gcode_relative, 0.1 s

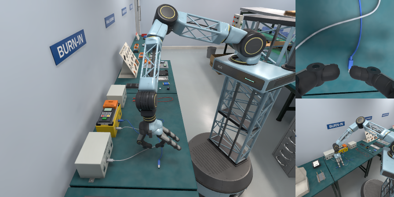R 727 115 85, -7 12 -99, -88 46 11, 15, tips 0 -20 158, 30 124 157, 0 18 160, -30 125 157. Base. Camera 990 620 756, -35 -76 -55, -90 43 -2

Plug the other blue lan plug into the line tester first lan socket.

G91 G1 X-2.2 Y10.5 Z-3.2 A0.0 B0.0 C0.0 S14.7
